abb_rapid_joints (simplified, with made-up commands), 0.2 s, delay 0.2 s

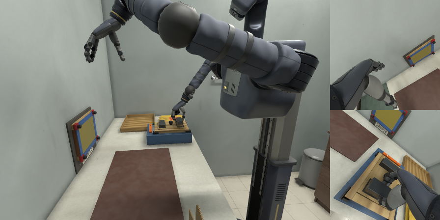R joints 49 113 -102 122 44 -12 45, 259 -484 140, -12 5 -99, 99 -3 -12, 34, tips 15 21 124, 24 70 125, 6 71 125, -10 43 56, -22 41 51. L joints 109 9 -72 70 68 -97 57, 611 -11 569, 0 0 -100, -100 0 0, 96, tips 15 12 123, 21 -106 124, 4 -106 125, -13 -107 122, -28 -104 102. Torso joints 817. Camera 448 675 556, -7 -96 -28, -100 8 -3
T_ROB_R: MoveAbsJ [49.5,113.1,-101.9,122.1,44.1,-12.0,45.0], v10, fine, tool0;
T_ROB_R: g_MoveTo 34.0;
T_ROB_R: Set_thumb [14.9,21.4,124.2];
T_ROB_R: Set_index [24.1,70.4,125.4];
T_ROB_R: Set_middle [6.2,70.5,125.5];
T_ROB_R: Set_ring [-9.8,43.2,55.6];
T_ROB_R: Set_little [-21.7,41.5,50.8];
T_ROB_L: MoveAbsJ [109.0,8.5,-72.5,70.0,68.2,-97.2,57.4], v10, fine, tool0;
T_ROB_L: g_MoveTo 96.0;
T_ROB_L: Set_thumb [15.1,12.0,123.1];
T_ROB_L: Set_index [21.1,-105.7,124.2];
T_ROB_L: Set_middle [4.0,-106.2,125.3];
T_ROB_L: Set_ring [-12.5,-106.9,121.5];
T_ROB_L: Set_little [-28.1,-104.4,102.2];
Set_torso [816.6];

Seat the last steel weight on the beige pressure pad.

T_ROB_R: MoveAbsJ [52.9,112.1,-105.6,121.1,41.2,-11.8,46.4], v80, fine, tool0;
T_ROB_R: g_MoveTo 19.1;
T_ROB_R: Set_thumb [18.3,52.5,114.2];
T_ROB_R: Set_index [21.5,54.4,121.2];
T_ROB_R: Set_middle [5.5,54.5,119.3];
T_ROB_R: Set_ring [-10.0,42.6,55.9];
T_ROB_R: Set_little [-21.0,40.6,51.6];
T_ROB_L: MoveAbsJ [109.0,8.8,-72.4,70.4,68.2,-97.2,57.5], v10, fine, tool0;
